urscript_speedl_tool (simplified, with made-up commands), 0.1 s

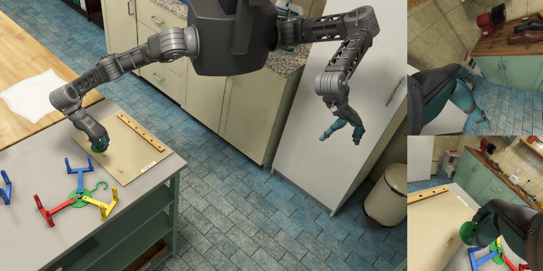R -311 1038 932, 0 100 2, 88 1 -47, 23, tips 15 25 124, 24 63 125, 6 62 125, -10 42 56. L 512 833 824, -7 99 -7, -100 -7 -2, 96, tips 15 12 123, 21 -106 124, 4 -106 125, -13 -107 122. Base. Camera 1149, 6 72 70, 100 -8 0

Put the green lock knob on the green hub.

right: speedl(in_tool([-0.120, 0.023, -0.021, 0.00, 0.03, -0.21]), a=5)
right: rq_move(233)
right: set_thumb([0.000, 0.000, 0.000])
right: set_index([0.000, 0.000, 0.000])
right: set_middle([0.000, 0.000, 0.000])
right: set_ring([0.000, 0.000, 0.000])
left: speedl(in_tool([0.000, 0.000, 0.000, 0.00, 0.00, 0.00]), a=5)
left: rq_move(0)
left: set_thumb([0.000, 0.000, 0.000])
left: set_index([0.000, 0.000, 0.000])
left: set_middle([0.000, 0.000, 0.000])
left: set_ring([0.000, 0.000, 0.000])
set_base([0.000, 0.000, 0.00])
